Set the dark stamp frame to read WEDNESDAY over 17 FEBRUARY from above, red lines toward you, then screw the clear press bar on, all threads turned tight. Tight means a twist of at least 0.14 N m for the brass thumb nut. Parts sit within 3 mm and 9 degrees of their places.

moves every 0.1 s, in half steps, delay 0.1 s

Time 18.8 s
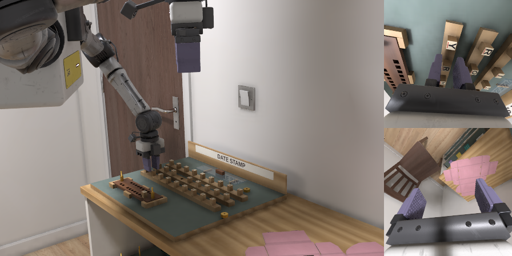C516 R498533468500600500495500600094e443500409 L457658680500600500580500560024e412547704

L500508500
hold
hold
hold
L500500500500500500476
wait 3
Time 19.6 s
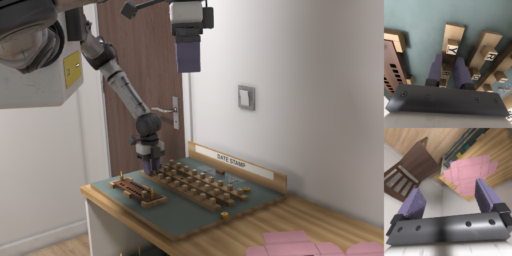C516 R498533468500600500495500600094e443500409 L457660680500600500580500560023e412549703

hold
hold
L500490500
L500470500
L500452492
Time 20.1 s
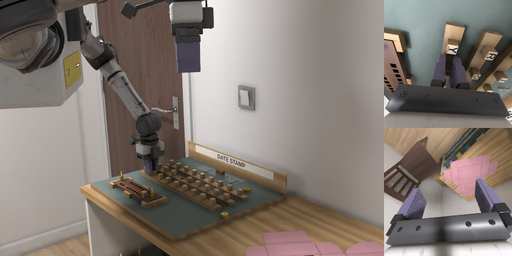C516 R498533468500600500495500600094e443500409 L457659680500600500580500560013e412549703

L499444476
L496454450
L494474422
L492492404
L492500398
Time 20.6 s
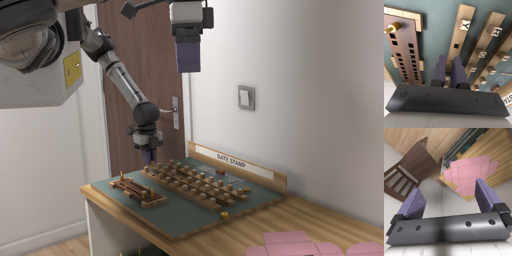C516 R498533468500600500495500600094e443500409 L456647670500600500580500560013e411543705

L494500397
L492502395e517560478
L491504400
L494506405
L489516424
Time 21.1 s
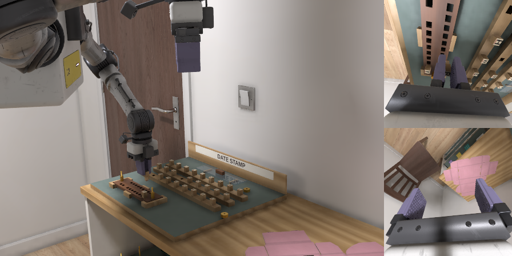C516 R498533468500600500495500600094e443500409 L454648642500600500580500560013e415558699

L486528452
L486530477
L490520493
hold
hold
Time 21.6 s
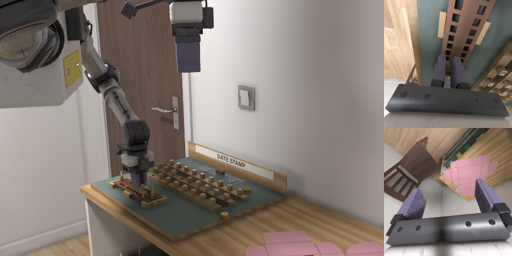C516 R498533468500600500495500600094e443500409 L451653630500600500580500560013e415569693

L501500501
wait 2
L501504499
L501510499
L500512500
L500510500
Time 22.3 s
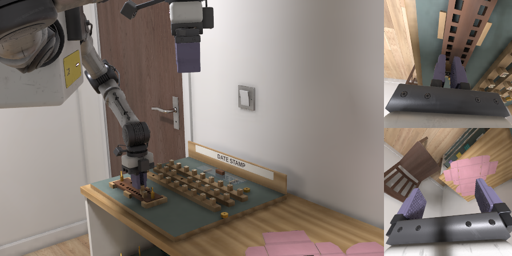C516 R498533468500600500495500600094e443500409 L451655630500600500580500560013e415570693

L500512500
L500514500
L500516500
L500514500
L500508500
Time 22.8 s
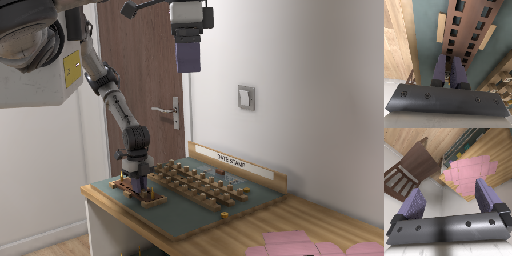C516 R498533468500600500495500600094e443500409 L451658630500600500580500560013e415572692

hold
hold
L500502500500500500511
hold
hold
hold
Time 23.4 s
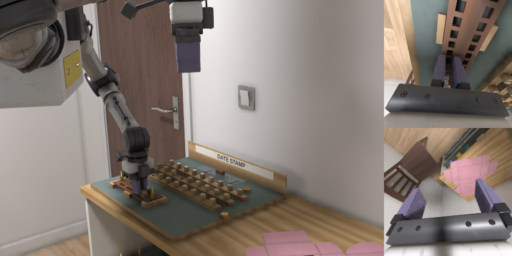C516 R498533468500600500495500600094e443500409 L451659630500600500580500560018e415572691

hold
hold
L500488500
L503466500
L520452497
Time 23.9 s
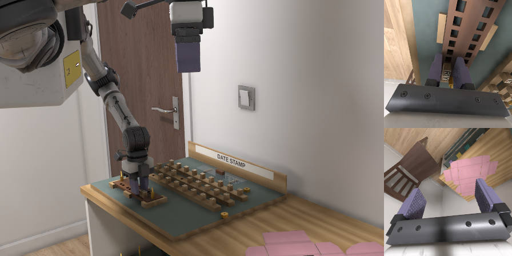C516 R498533468500600500495500600094e443500409 L451657630500600500580500560024e415572692

L548454492
L575466482
L596484478
L606496477
L609500477
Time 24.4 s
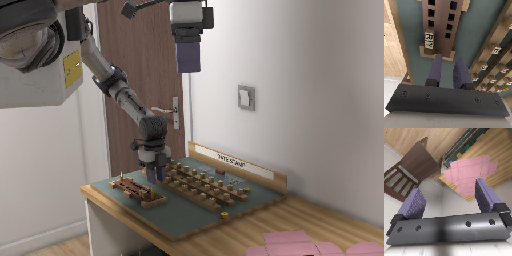C516 R498533468500600500495500600094e443500409 L469649627500600500580500560024e423573690

L609500477
L606500477
L598512480
L584530482
L555542488
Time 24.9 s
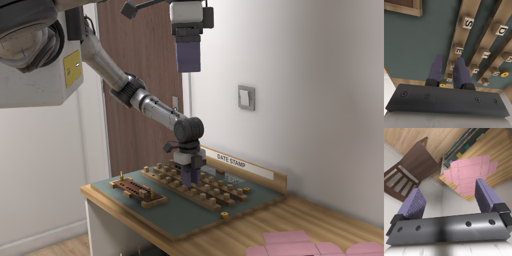C516 R498533468500600500495500600094e443500409 L497651621499600500580500560024e440581678

L524546493
L503538500
L499522501
L501508501
L500502500
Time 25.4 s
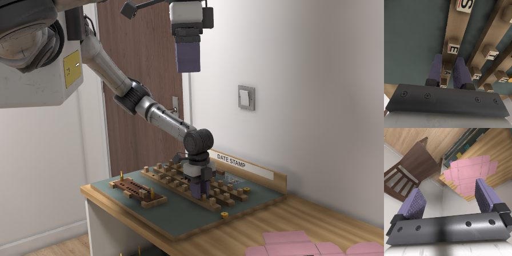C516 R498533468500600500495500600094e443500409 L502659619500600500580500560024e445586671

hold
hold
hold
L500500500500500500476
hold
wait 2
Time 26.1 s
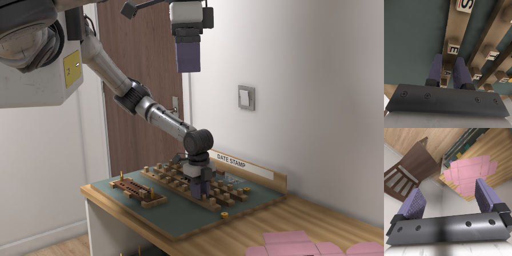C516 R498533468500600500495500600094e443500409 L502660619500600500580500560023e445586671

hold
hold
L500488500
L500466500
L487448504
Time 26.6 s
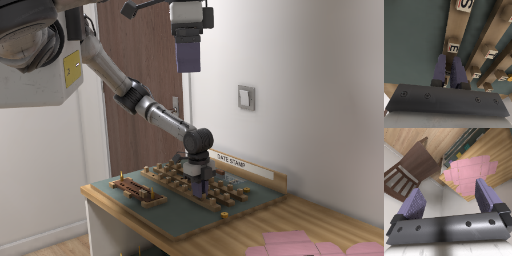C516 R498533468500600500495500600094e443500409 L502658619500600500580500560013e445585671

L467444512
L439456521e466468551
L412478528
L395496533
L391502534
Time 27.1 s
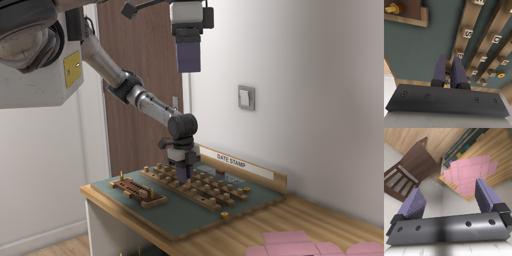C516 R498533468500600500495500600094e443500409 L487647624500600500580500560013e437578682

L392502536
L394502535
L395504533
L399508532
L421516519
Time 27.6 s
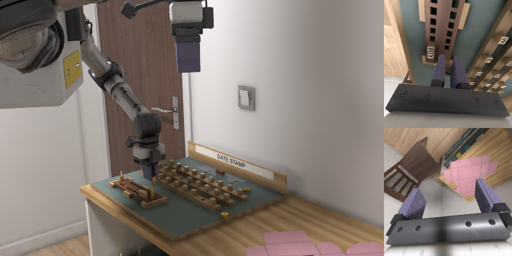C516 R498533468500600500495500600094e443500409 L458648634500600500580500560013e419568694

L453528498
L480528486
L493518490
L497508497
L500504500
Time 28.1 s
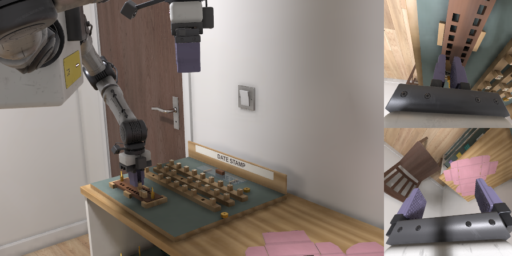C516 R498533468500600500495500600094e443500409 L449653633500600500580500560013e413567695

hold
hold
hold
L501504499
L501508499
L500508500
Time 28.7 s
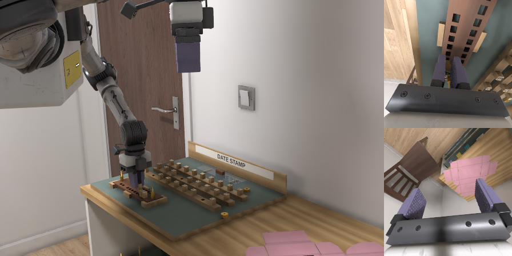C516 R498533468500600500495500600094e443500409 L449654633500600500580500560013e413567695

L500508500
L500512500
L500516500
L500516500
L500514500
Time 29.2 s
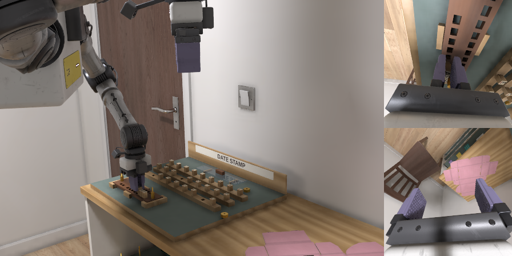C516 R498533468500600500495500600094e443500409 L449658633500600500580500560013e413569694

hold
hold
hold
L500500500500500500511
hold
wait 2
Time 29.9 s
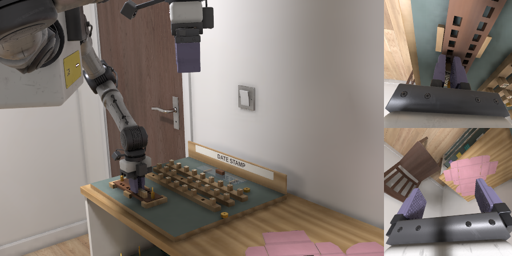C516 R498533468500600500495500600094e443500409 L449659633500600500580500560014e413570693

hold
hold
L500488500
L503468500
L520454494
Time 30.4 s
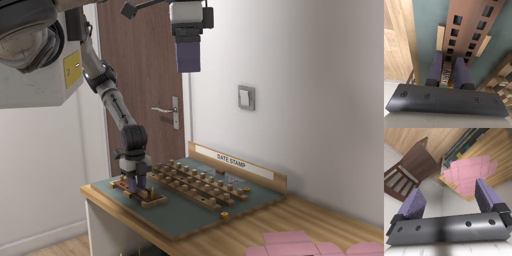C516 R498533468500600500495500600094e443500409 L449657633500600500580500560024e413570693

L548454481
L577468469
L592486463
L601496460e567542460
L605498458
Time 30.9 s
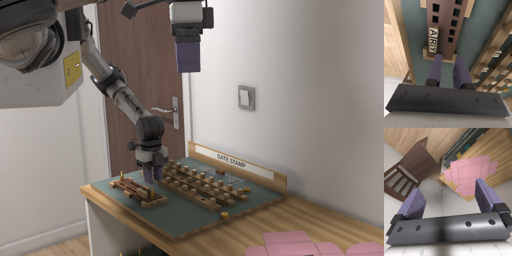C516 R498533468500600500495500600094e443500409 L466649626500600500580500560024e421572691

L606500460
L604500460
L604500460
L605500458
L594512461
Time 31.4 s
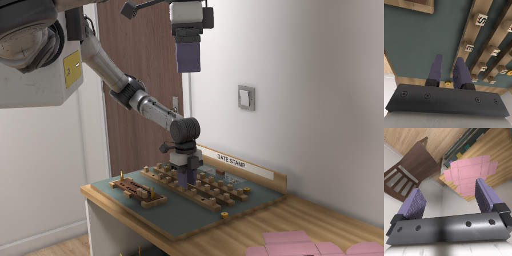C516 R498533468500600500495500600094e443500409 L494649616500600500580500560024e440582677

L578530468
L552544479
L524548490
L507538499
L499522501
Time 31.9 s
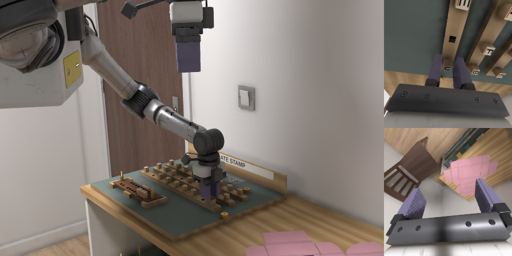C516 R498533468500600500495500600094e443500409 L509658609499600500580501560024e452588663

hold
L499502501
hold
hold
hold
L500500500500500500476
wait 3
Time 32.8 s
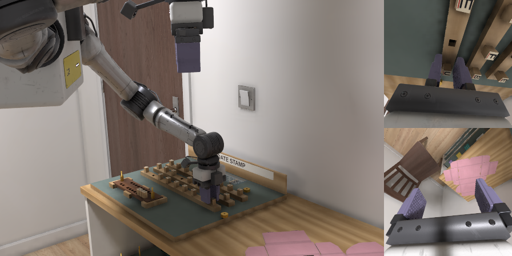C516 R498533468500600500495500600094e443500409 L509660610500600500580500560024e452589662

hold
hold
hold
hold
L500490500
L500472500
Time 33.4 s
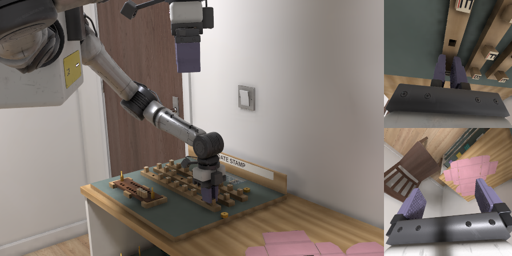C516 R498533468500600500495500600094e443500409 L509660610500600500580500560013e452589662

L493454504
L480444511
L457452522
L433474532
L416492540
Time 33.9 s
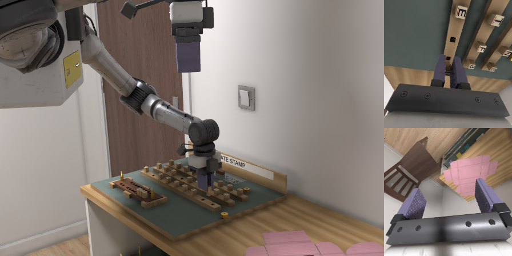C516 R498533468500600500495500600094e443500409 L505648612500600500580500560013e449585669

L409500545
L411500546
L409500545
L409500545
L409502545
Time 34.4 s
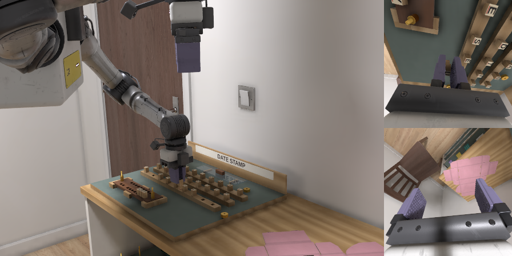C516 R498533468500600500495500600094e443500409 L481647623500600500580500560013e432578684

L409502545
L409502545
L411504543
L415506539
L432516522
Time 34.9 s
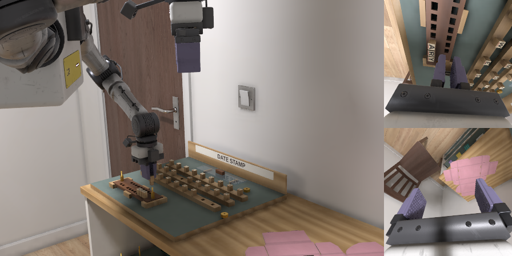C516 R498533468500600500495500600094e443500409 L457648635500600500580500560013e416565696

L458528500e489502500
L482530487e500518492
L494518489
L497508497
hold
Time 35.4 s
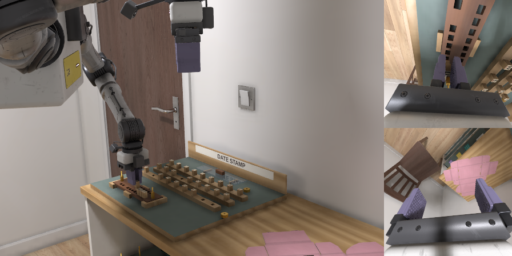C516 R498533468500600500495500600094e443500409 L447653637500600500580500560013e412564697

hold
hold
L501504499
L501510499
L501512499
L500510500
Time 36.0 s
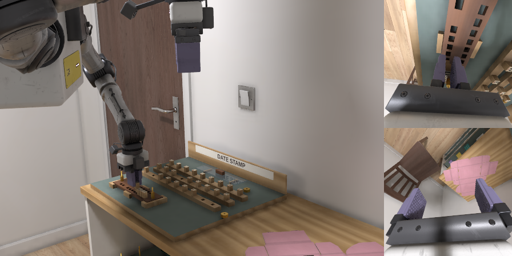C516 R498533468500600500495500600094e443500409 L446655636500600500580500560013e412565696

L500510503
L500514500
L500516500
L500514500
L500508500
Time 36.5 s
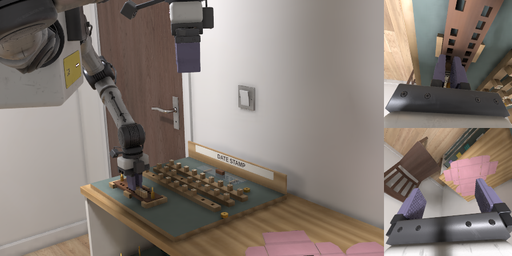C516 R498533468500600500495500600094e443500409 L446658636500600500580500560013e412567695

hold
hold
L500502500500500500511
hold
hold
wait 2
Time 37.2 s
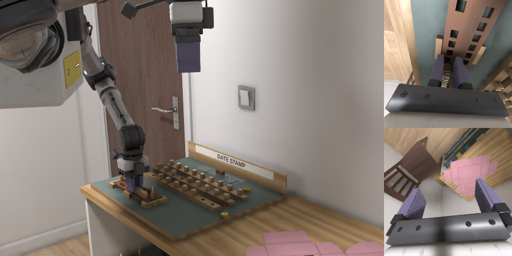C516 R498533468500600500495500600094e443500409 L446659637500600500580500560023e412567695

hold
L501488501
L501470501
L506462520
L512468550
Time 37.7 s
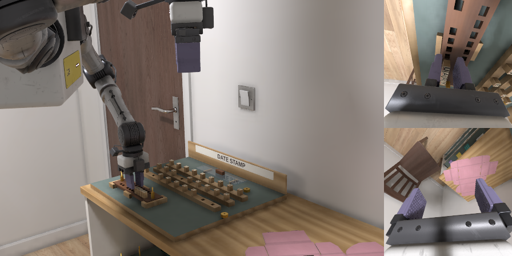C516 R498533468500600500495500600094e443500409 L447655637500600500580500560024e412565696

L519478579
L522490596
L523498603
L525500605
L525500605
